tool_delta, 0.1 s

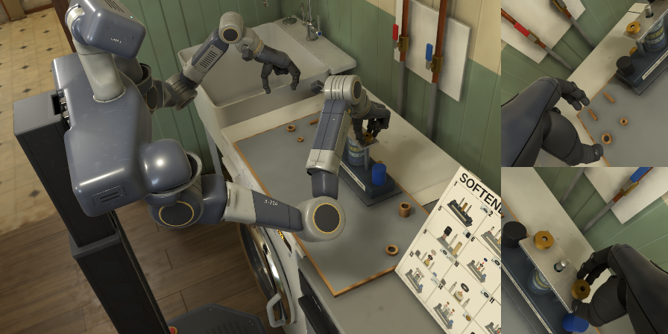R 191 812 1043, 0 100 -1, 70 0 71, 29, tips 14 26 124, 24 70 125, 6 69 125, -10 40 63, -21 39 56. L -22 774 1278, 0 100 0, -99 0 -12, 60, tips 15 -9 124, 24 -84 125, 7 -85 126, -10 -40 66, -21 -40 59. Base. Camera 1839, -9 64 76, 99 15 0

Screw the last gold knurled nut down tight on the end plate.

R499501501499501445492t501504500i500495500m500496500r500501504l500500503 L500500500500500500501t500500500i500500500m500501500r500500500l499500500 B500500500
